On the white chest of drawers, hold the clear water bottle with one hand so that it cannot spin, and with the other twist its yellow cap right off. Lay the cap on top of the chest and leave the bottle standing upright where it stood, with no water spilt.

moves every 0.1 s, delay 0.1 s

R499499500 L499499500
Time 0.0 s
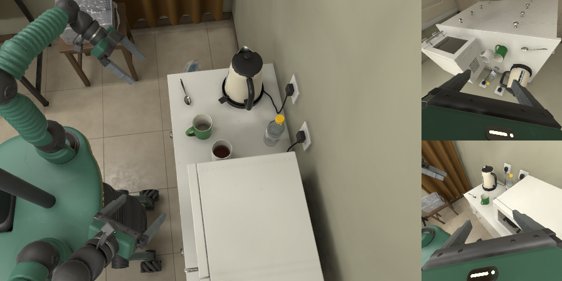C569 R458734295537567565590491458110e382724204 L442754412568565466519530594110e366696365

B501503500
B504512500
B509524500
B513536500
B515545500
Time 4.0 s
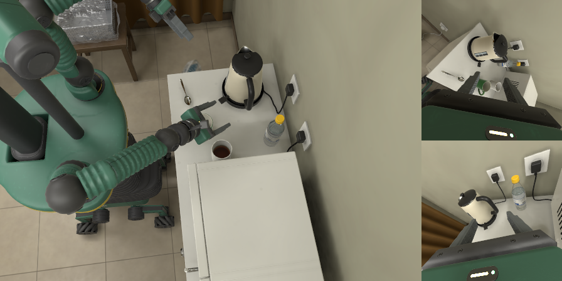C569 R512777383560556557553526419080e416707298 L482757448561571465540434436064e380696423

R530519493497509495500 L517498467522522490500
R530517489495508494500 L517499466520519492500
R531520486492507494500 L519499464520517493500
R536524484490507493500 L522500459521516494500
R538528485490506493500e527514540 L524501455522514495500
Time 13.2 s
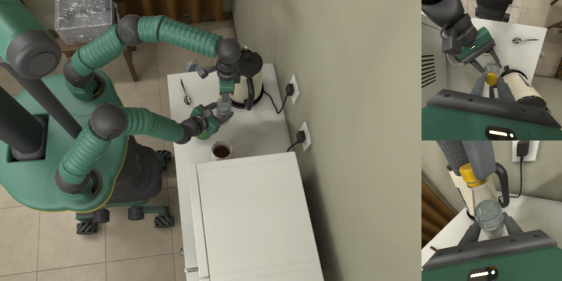C569 R518812406559553561572500430057e434713348 L515783404500600500498500600030e442723430

L498498499500495500500
L498498499500487500500
L498498498500475500500
L498498499500463500500
L498498499501453500500
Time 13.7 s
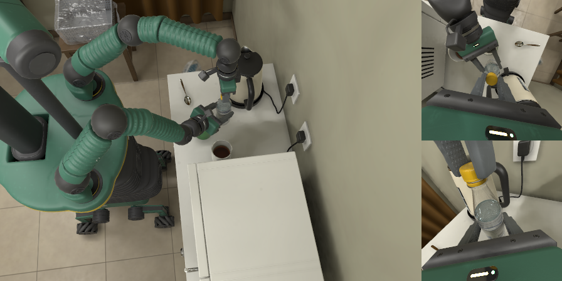C569 R517812406558552562573501431057e434713347 L515783404499600500481500598030e441723429

L498498499501447500500
L498498499500443500500
L497498500500442501500
L497498499500442501500
L497498499500442501500
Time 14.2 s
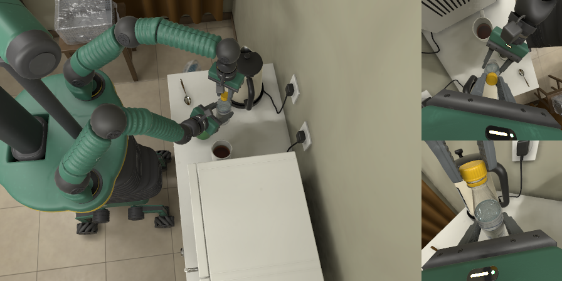C569 R517812406559553561572501430057e434713348 L515782404500600500413500549030e440721426

L497498499500442501500
L497498499500442502500
L497498499499442502500
L497498499499442501500
L497498499499442501500
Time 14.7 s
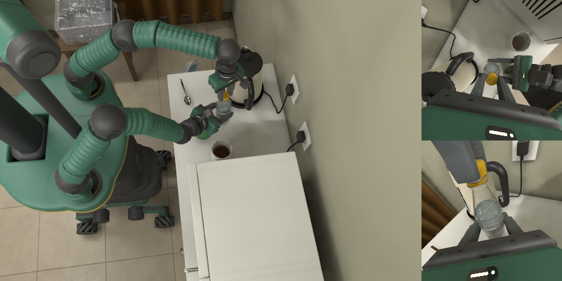C569 R517812406559553561572501430057e434713348 L515782404501600501421501438030e439720422

L497498498499442501500
L497498498498443501500
L497498498498443501500
L497498498498442501500
L497498498498442500500
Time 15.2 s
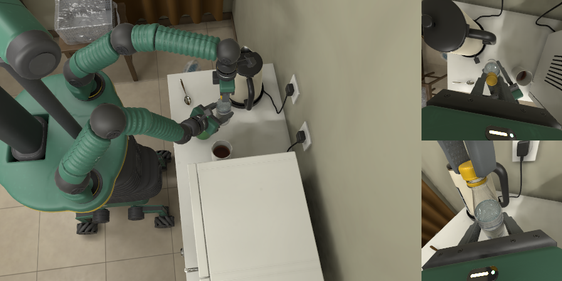C569 R517812406559553561572500431057e434713348 L515782404500600501516501401030e438720418

L498498498498442500500
L498498498499442500500
L498498498499442499500
L498498498499442499500
L498498499499442499500
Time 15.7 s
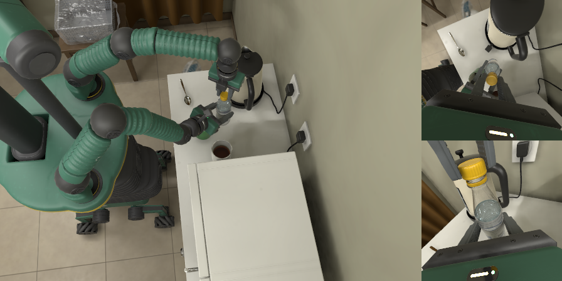C569 R518812406560552561572500430057e434713348 L515782404499600501594501467030e438720415

L499498499500442499500
L499497499500448499500e502502498
L498495499500458500500
L498493500500472500500
L498493500500487500500
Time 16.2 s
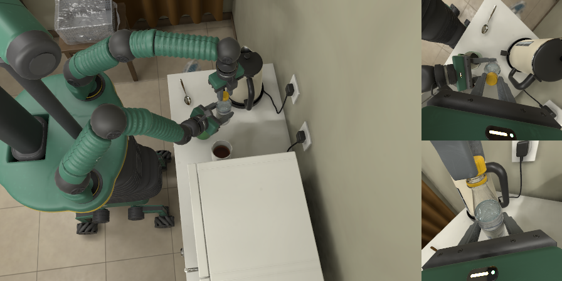C569 R518812406559552561572501430057e434713348 L515781404500600500581500559030e437720413

L498495500
L499497500
L499498500
hold
hold
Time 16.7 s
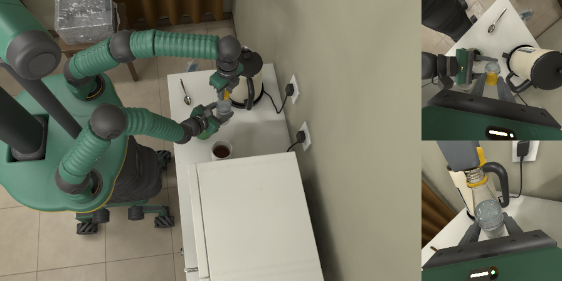C569 R518812406559553561572500430057e434713348 L515779404500600500573500568030e438721412

L496492504
R500498498 L495491510500503500500
R506499494500503500500 L492511515500512499500
R514500488500506500500 L488536516500521500500
R523500480500508499500 L487548511500531500500
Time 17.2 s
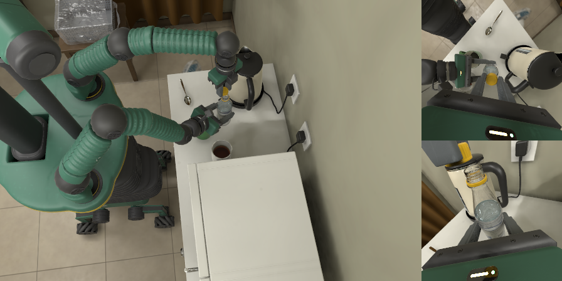C569 R519813405560553560571500429057e434713348 L514780407500600500578500562030e435718414

R535491473502511499500 L485557507502539501500
R540497468500511500500 L489549498501544499500
R544495471500511500500 L491541495500547499500
R548495478500511500500 L494536494500548500500
R550496486500511499500 L496535495500547500500
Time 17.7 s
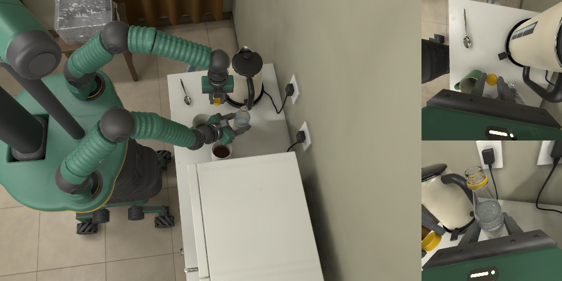C569 R537813392569553548557500418057e440717347 L508806409500600500600500495030e433715417

R551495490500512499500 L498540496500544500500
R549495490500511499500 L499545497499539500500
R539500490500509499500 L499545498499526500500
R527507491500507499500 L499541498500513499500
R513510495 L498529499500505499500
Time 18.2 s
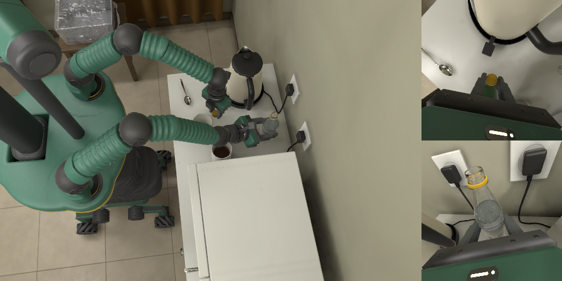C569 R563813386577553534540500408057e450728348 L508829407499600500571500430030e440722419

R503509499e505513510 L498517500
R498503500e502507508 L498506500
R497502500e502504503
Re502503500
R499502500 L499502500
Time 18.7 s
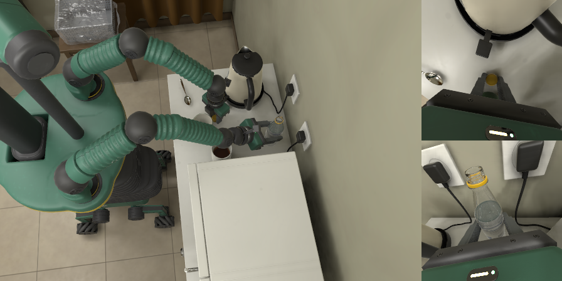C569 R567817384579552532537499407057e452733352 L508838407501600500568499427030e443725419

hold
R499503500500500500523 L499502500500500501528
hold
hold
hold
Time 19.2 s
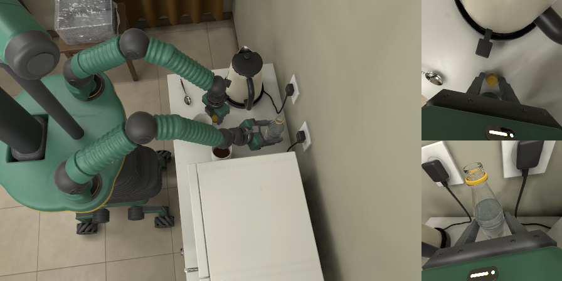C569 R567818384579553532537500407068e452734352 L507839407500600500568500426041e444726419

R496496500 L498495500
R490492496 L497489499
R481487492 L498480499500500499500
R470479489500500501500 L498468499499500497500
R461472487499500503500 L497458499499500494500
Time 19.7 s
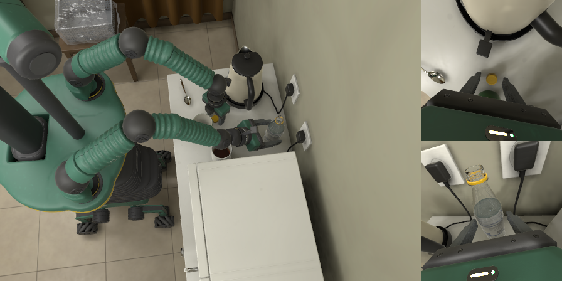C569 R564815383579552532537500407080e449729352 L508835407500600500568500427058e442724419

R456467489498500505500 L496454500498500488500
R455466491497500506500 L497455500498500482500
R457468494497500508500 L497462501497499479500
R461471497497500510500 L497469500497500478500
R470475498497500509500 L497475500497500478500
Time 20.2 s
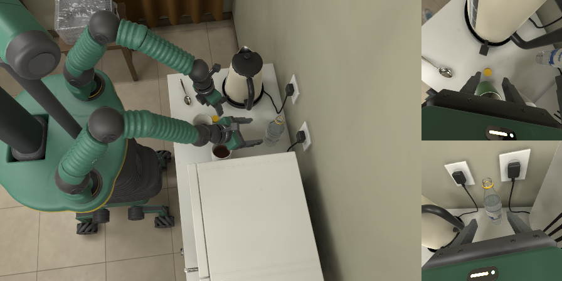C569 R542800377574560530537500407080e432710343 L507814407525597496566480427058e423707421

R478479498497500506500 L497479499497500479500
R487488499498500504500 L498484500497500483500
R494495501 L498489501498500488500
L499494501499500493500
L500497500
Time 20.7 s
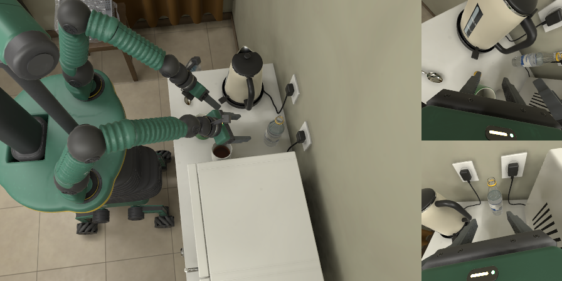C569 R532791377568568527537500407080e425704329 L505804407556582491554456429058e406700423

hold
hold
hold
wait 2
L500499500
hold
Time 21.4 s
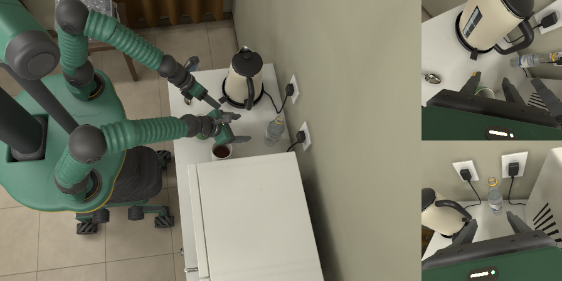C569 R532792377568568527537500407080e426705329 L505803407558581491553454429058e405700423

hold
hold
hold
hold
hold
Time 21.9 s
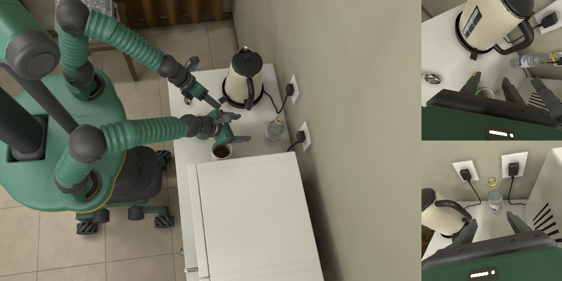C569 R532792377568568527537500407080e426705329 L506804407558581491553454429058e405700423

hold
hold
L499499500
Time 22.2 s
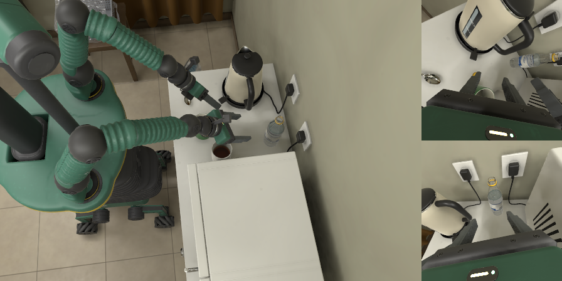C569 R532792377568568527537500407080e426705329 L506804407558581491553454429058e405700423

done
